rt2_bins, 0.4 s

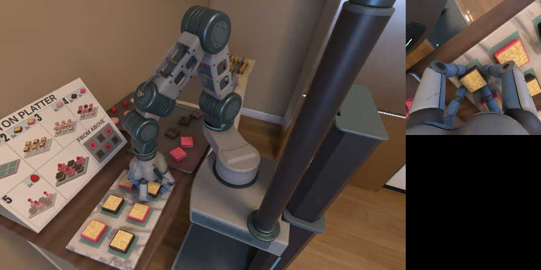R 300 149 34, 0 0 -100, 97 24 0, 53, tips 0 -36 157, 37 0 157, 0 35 157, -36 0 157. Base. Camera 19 500 645, 24 -72 -66, -93 -36 5

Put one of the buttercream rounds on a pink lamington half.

0 128 128 133 128 128 128 156 128 127 128 129 128 128 128 129 128 127 128 128 128 128 128
